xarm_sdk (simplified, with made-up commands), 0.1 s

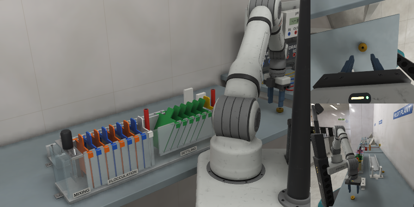R -156 -588 851, 1 1 -100, -56 83 1, 51. Base. Camera 138 931 1422, 14 -93 -35, -99 -13 -7
arm.set_servo_cartesian([-156.3, -588.1, 850.6, 179.7, 0.7, -146.1])
arm.set_gripper_position(391)
base.move(0.0, 0.0, 0.0)

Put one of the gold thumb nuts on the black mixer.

arm.set_servo_cartesian([-174.8, -598.4, 835.6, 179.8, 0.3, -145.6])
base.move(0.0, -0.1, 0.0)
